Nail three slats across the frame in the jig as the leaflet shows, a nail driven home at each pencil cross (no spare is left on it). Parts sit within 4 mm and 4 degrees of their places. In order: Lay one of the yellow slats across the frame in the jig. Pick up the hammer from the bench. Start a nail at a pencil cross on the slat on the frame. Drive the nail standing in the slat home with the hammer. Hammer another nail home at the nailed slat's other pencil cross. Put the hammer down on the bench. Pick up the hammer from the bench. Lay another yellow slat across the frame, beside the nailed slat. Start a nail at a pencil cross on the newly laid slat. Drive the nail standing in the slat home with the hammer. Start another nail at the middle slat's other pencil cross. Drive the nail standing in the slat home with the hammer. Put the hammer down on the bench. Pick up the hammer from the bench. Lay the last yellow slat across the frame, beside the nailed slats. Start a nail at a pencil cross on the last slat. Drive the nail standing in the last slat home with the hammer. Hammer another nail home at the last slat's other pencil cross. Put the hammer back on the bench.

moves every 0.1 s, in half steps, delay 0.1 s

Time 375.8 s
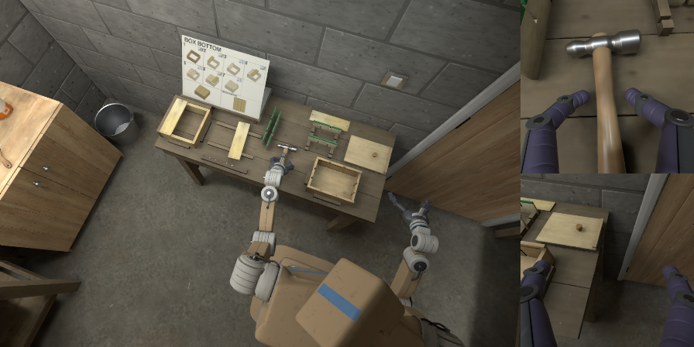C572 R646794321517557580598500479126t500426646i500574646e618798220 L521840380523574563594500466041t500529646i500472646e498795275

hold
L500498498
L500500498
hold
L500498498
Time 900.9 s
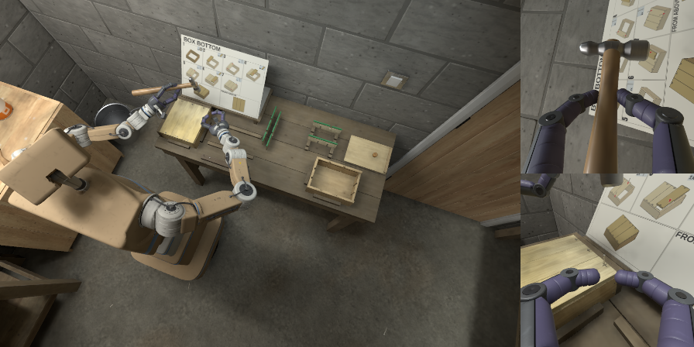C572 R432815432450524583586500552015t500484630i500515630e476779319 L397785449577477559525597506015t500518646i500486646e290796391

L527696453493500550500e522528468
L503542486500500510500e505502497
L474334535507500461500i500539475e487472530
L473328537507500459500i500537477e489470530
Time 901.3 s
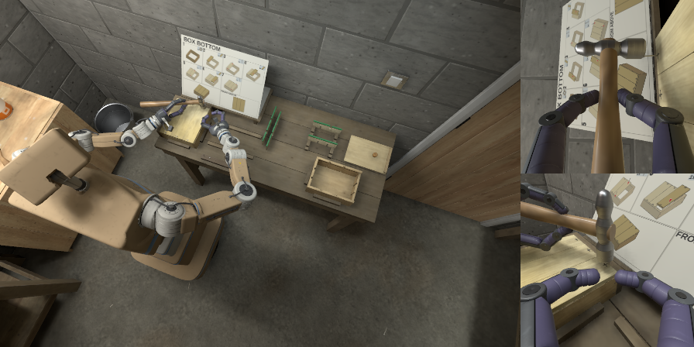C572 R432815431450524583586500552015t500484630i500515630e476779319 L400800446579487560513599505016t500517645i500485647e290797390

L485426513e499488512
L496488499501500496500
hold
hold
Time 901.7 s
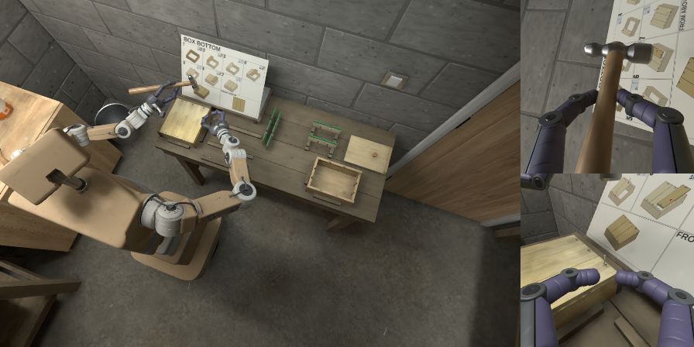C572 R432815431450524583586500552015t500484630i500515630e476779319 L397784449577476560525597507015t500517645i500485647e290796392

hold
L497498503500500492500
L498502508499502487500
L499502506
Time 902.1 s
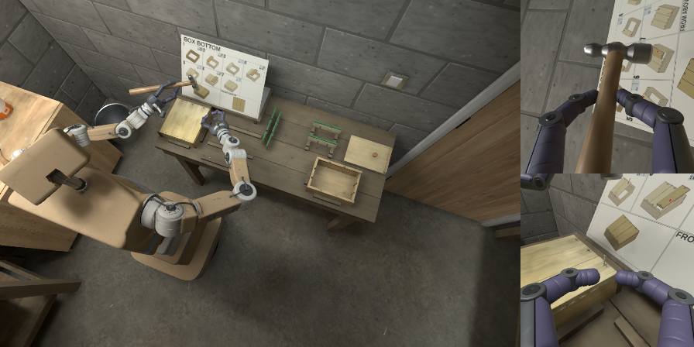C572 R432815431450524583586500552015t500484630i500515630e476779319 L397784450576474559527596506015t500517645i500485647e291796391

L501518496500500502500
L513622470497500530500i500539475
L523698452495500550500
L503544486500500510500e508504494
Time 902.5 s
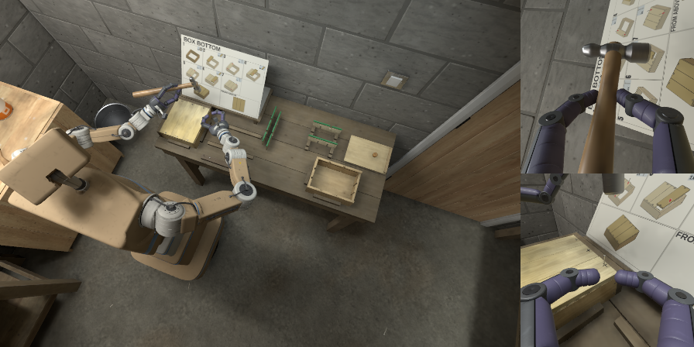C572 R432815431450524583586500552015t500484630i500515630e476779319 L399795449578480559521598505015t500517645i500485646e292799389

L480334534503500460500e492468535
L477326538504500458500i500537477
L490452506501500488500t500473487i500538475
L511616472498500528500
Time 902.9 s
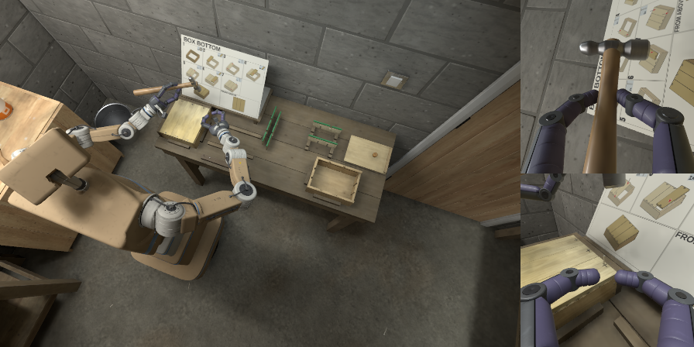C572 R432815432450524583586500552015t500484630i500515630e476779319 L398786451576473559529595506015t500517645i500485646e292797390

L521698452497500549500
L501534488500500508500e505504495
L480338532503500460500e490470535
L477328538503500460500t500470485i500535478
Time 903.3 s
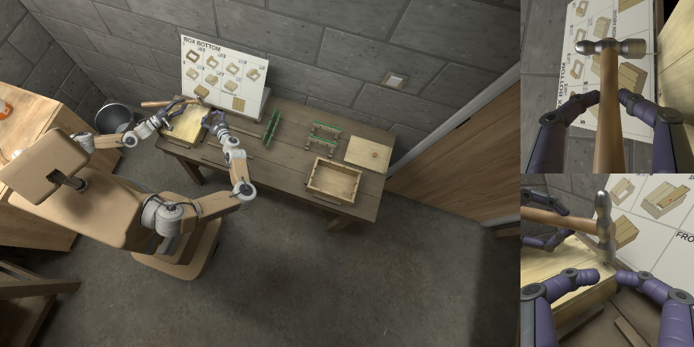C572 R432815431450524583586500552015t500484630i500515630e476779319 L400807446579487559513599504015t500519646i500487645e293801386

L490448508503500486500
L511618470498500528500
L523696452495500548500
L503538488500500510500e507504495
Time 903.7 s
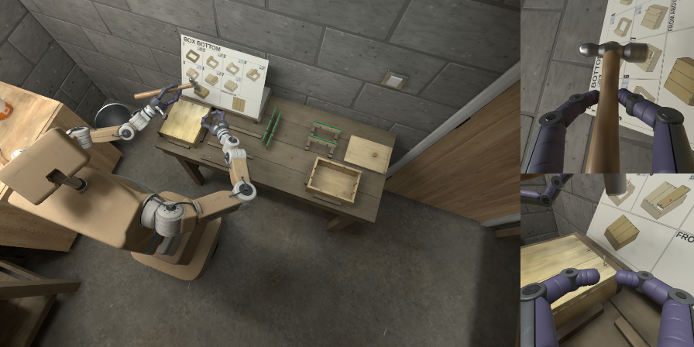C572 R431815432450524583586500552015t500484630i500515630e476779319 L399796448578481559521598505015t500518646i500486645e292799388

L480336534505500460500e490470535
L475326537504500458500e492468535
L490452506501500488500t500472486i500538476
L511618470498500528500
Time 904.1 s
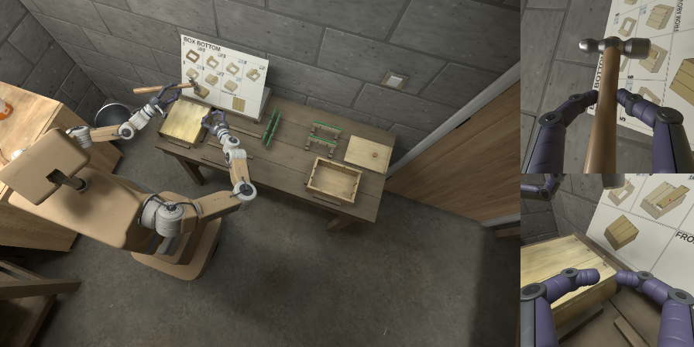C572 R432815432450524583586500552015t500484630i500515630e476779319 L398786451576473559529596506015t500517646i500485646e292797391

L523698452495500548500
L503540488500500510500e506504493
L480334534505500460500e490470535
R496496499 L475332535503500460500
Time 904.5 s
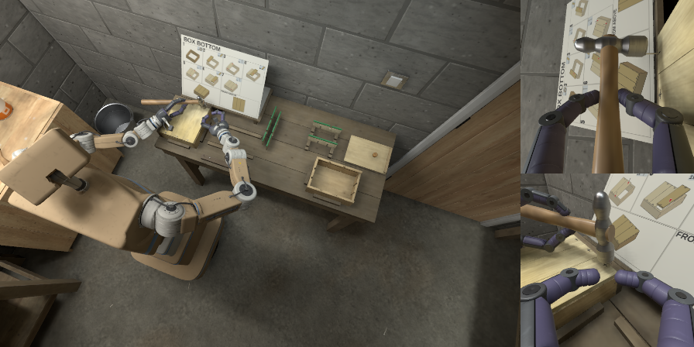C572 R432815431450524583586500552015t500484630i500515630e476779319 L400807446579487559513599504015t500518646i500486645e293800386

L490450508501500486500
L511614472498500526500
L524696450497500549500
L503542486500500510500e505502495
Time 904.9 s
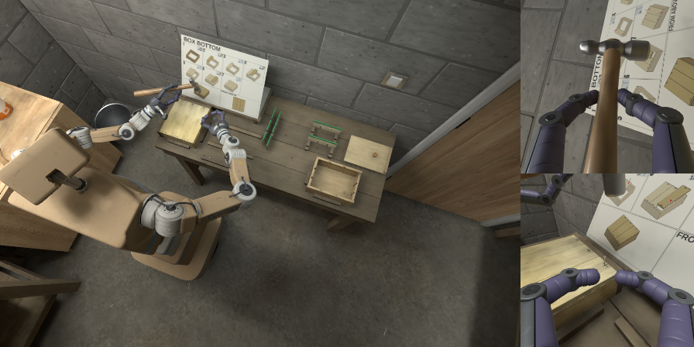C572 R431815431450524583586500552015t500484630i500515630e476779319 L399796448578480559521598505015t500518646i500486645e292799388

L480334534503500460500e490468537
L477330538503500460500i500536478
L487434511
L494488499501500496500
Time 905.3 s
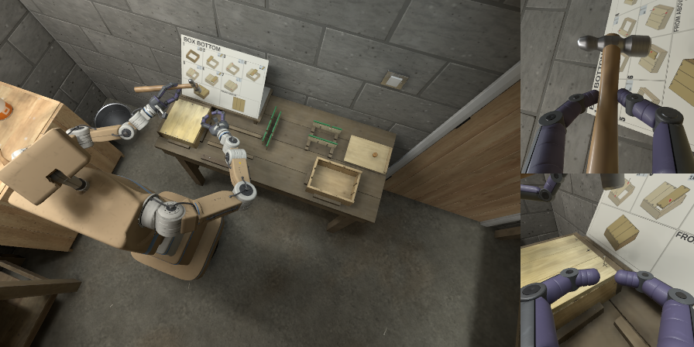C572 R431815432450524583586500552015t500484630i500515630e476779319 L397785451576473559529595506015t500518646i500486646e292797391

hold
hold
hold
L498494510492502498500
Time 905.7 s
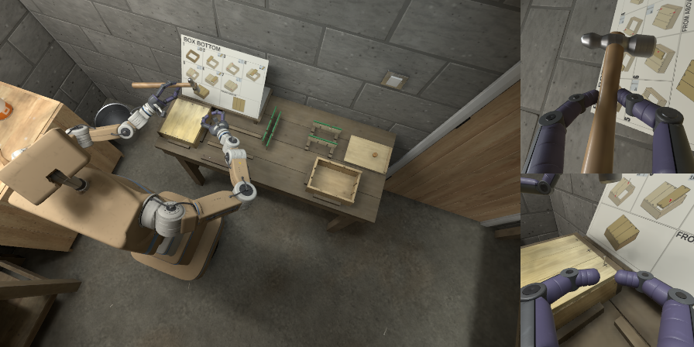C572 R432815431450524583586500552015t500484630i500515630e476779319 L397785450576473559530595506016t500518646i500485646e292797391

L500492516486502499500
L499492512490502500500
L500514498497500505500
L511622470499500531500
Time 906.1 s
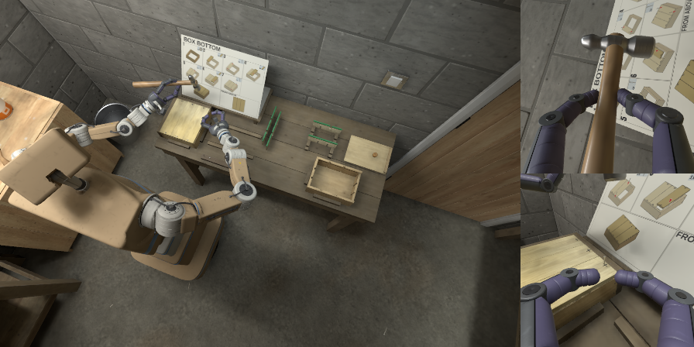C572 R432815431450524583586500552015t500484630i500515630e476779319 L398785453577477560529596499016t500518646i500485646e291795392

L518698449499500549500e521530464
L501536486500500508500e505502495
L481332537499500459500i500539476e490470533
L480326541499500459500
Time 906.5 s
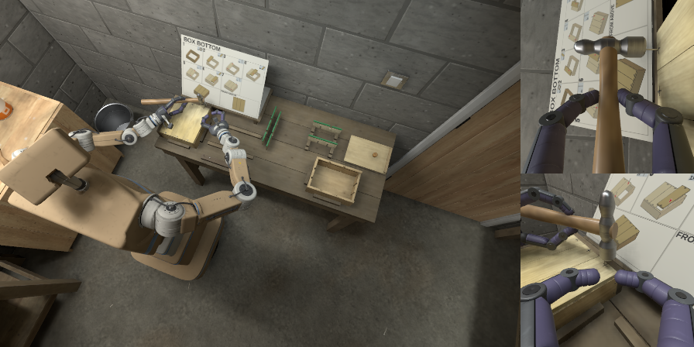C572 R432815431450524583586500552015t500484630i500515630e476779319 L400807448579491560512599499015t500518646i500486646e293799388

L492452508501500488500
L509616469502500529500
L518696449501500549500
L502542484500500508500e506506493
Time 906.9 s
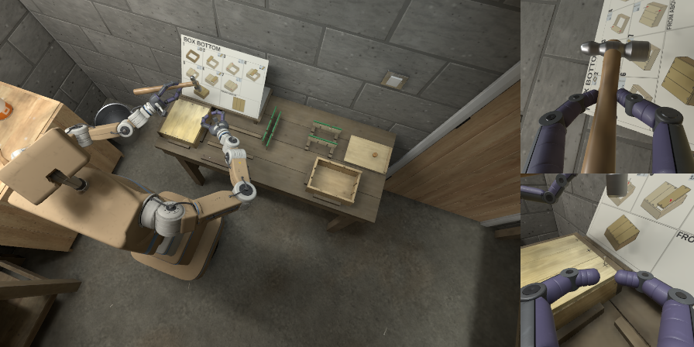C572 R431815431450524583586500552015t500484630i500515630e476779319 L399796451578485560519598499015t500517646i500485646e292797390

L482336535499500459500e492468533
L480328541499500459500
L492452508501500488500
L509616469502500529500
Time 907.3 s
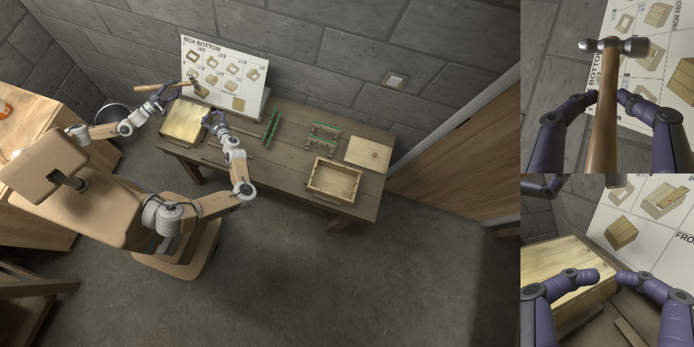C572 R431815432450524583586500552015t500484630i500515630e476779319 L398786453577478560528596498015t500517646i500485646e291795392

L518698449501500549500
L501542486500500510500e505506495
L483332537499500459500e490468537
L481332539501500459500
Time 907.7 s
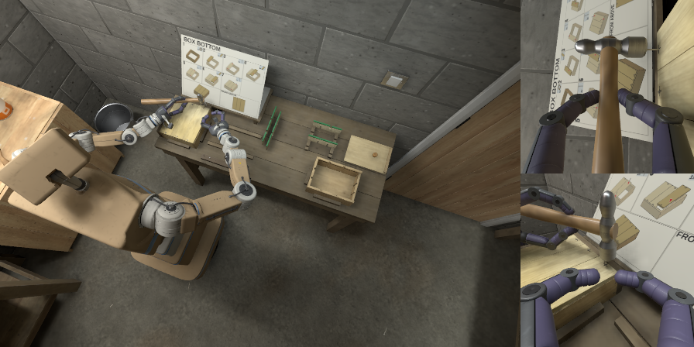C572 R432815431450524583586500552015t500484630i500515630e476779319 L400807448579491560512599499015t500518646i500486646e293799388

L490446510501500486500
L509616469500500529500
L518696449501500549500e520530466
L501540486502500509500e505504495
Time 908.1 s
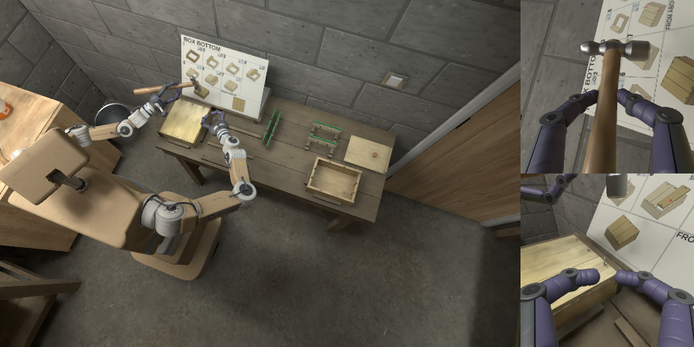C572 R431815431450524583586500552015t500484630i500515630e476779319 L399796451578486560519598498015t500518646i500486646e292797390

L481332537499500459500e491470531
L481330539499502459500
L490444510501500486500
L510620467500500529500
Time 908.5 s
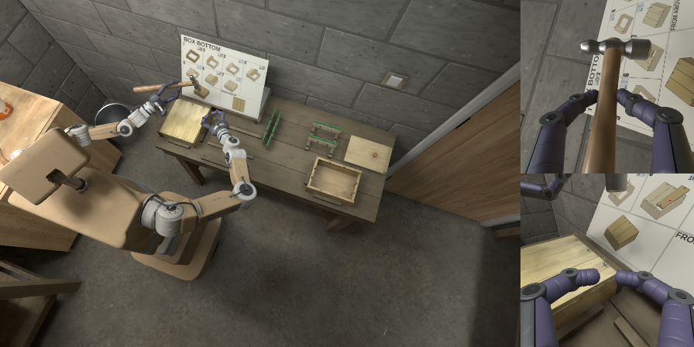C572 R432814432450524583586500552015t500484630i500515630e476779319 L398786453577479560528596499015t500517646i500485646e291795392

L520698449501500549500e520532466
L503542486502500511500e507506495
L481330539499500459500e491470531
L479328538499500459500e491468531
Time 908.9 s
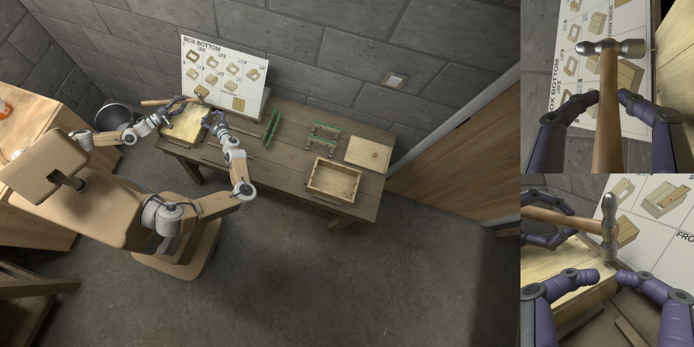C572 R432815431450524583586500552015t500484630i500515630e476779319 L400807448580492560511599499015t500518646i500486646e293799388

L487424513501500480500
hold
hold
L498494498
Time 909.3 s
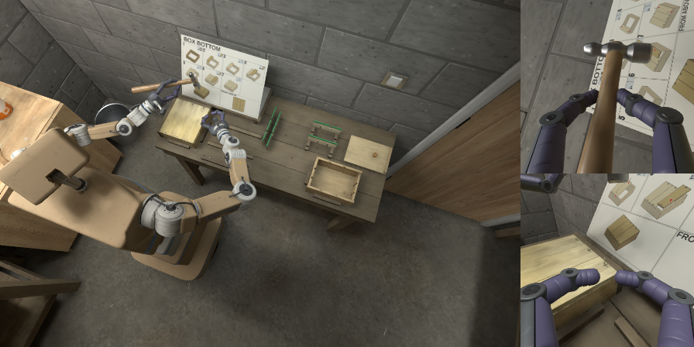C572 R431815431450524583586500552015t500484630i500515630e476779319 L398785453577478560529596498015t500517645i500485647e291795392

hold
L497494497502500498500
L495496487508498500500
L495498476514498503500
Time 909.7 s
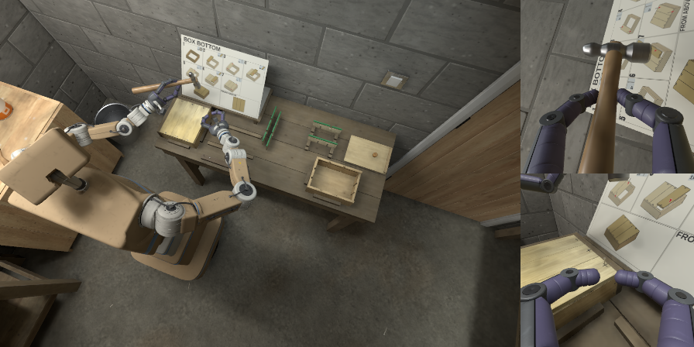C572 R431815431450524583586500552015t500484630i500515630e476779319 L398785453577477560529596499015t500517645i500485647e291795392

L496496483
L498516489503500505500
L515624471497500530500
L525698452495500548500e526530465
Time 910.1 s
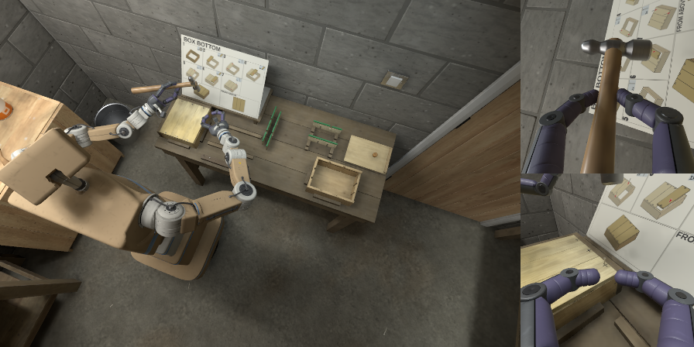C572 R432815431450524583586500552015t500484630i500515630e476779319 L397787450577477559526597505015t500517645i500485647e290797391

L503540486500500510500e507504495
L478336534505500460500i500539474e487474530
L475328537504500458500e489470532
L488452508501500488500e500492508
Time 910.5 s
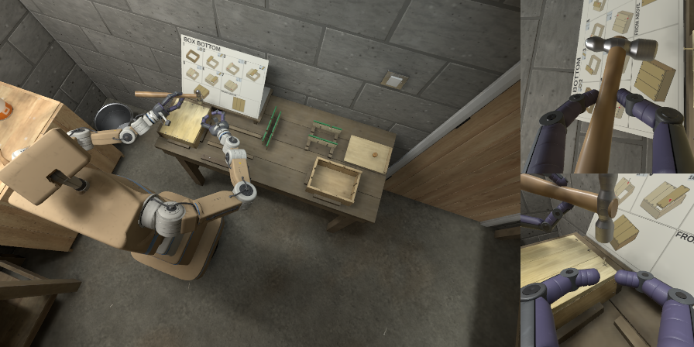C572 R432815431450524583586500552015t500484630i500515630e476779319 L399794448578481559520598505015t500517645i500485647e291798390

L513614472498498528500i500537477e511520478
L525696452495500548500e525530465
L503536486500500508500e506506493
L476338532505500460500i500538475e487474528
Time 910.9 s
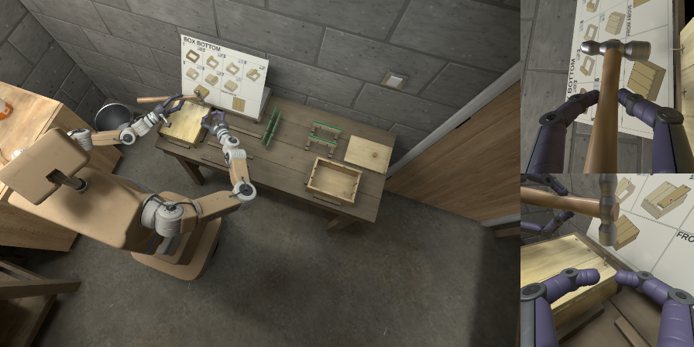C572 R431815431450524583586500552015t500484630i500515630e476779319 L400809445580492560508600503016t500517646i500485647e293800387

L475328537505500458500
L490454508501500488500
L513616472496500528500
L525698452495500550500
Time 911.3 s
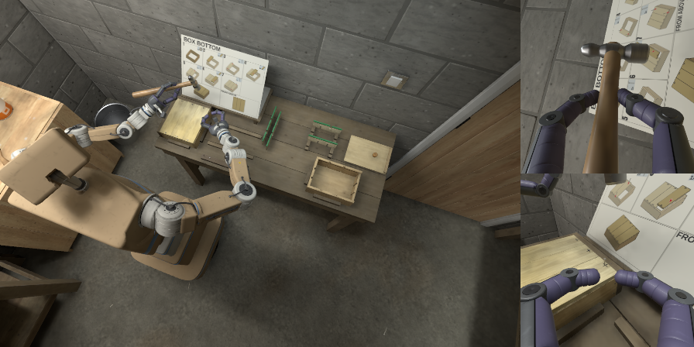C572 R431815431450524583586500552015t500484630i500515630e476779319 L397787450577476560526596505015t500518646i500486646e291797391

L503538486500500510500i500536477e507504495
L478338532505500460500e488470534
L475330537505500458500
L488448508501500486500
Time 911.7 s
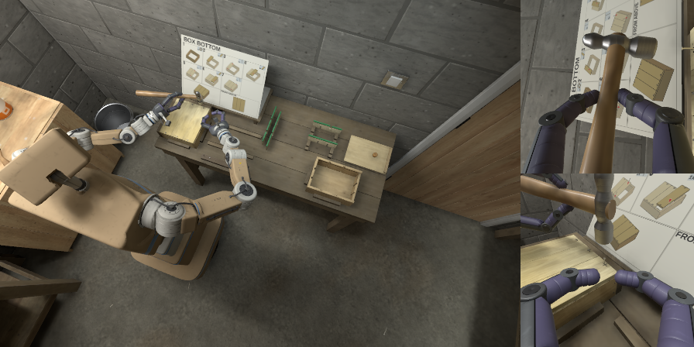C572 R432815431450524583586500552015t500484630i500515630e476779319 L399795448578482560519598505016t500518646i500486646e291798390

L513616470496500528500
L525696452495500548500
L505544487500500510500e508504494
L478338534505500460500e486470534
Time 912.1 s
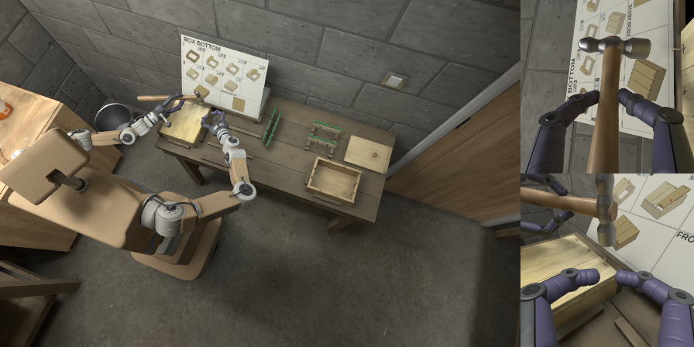C572 R431815431450524583586500552015t500484630i500515630e476779319 L400810445580492560508600503016t500518646i500486646e293801386

L474334535505500460500
L488446508501500486500
L513616470496500528500
L525696452495500550500e525528465
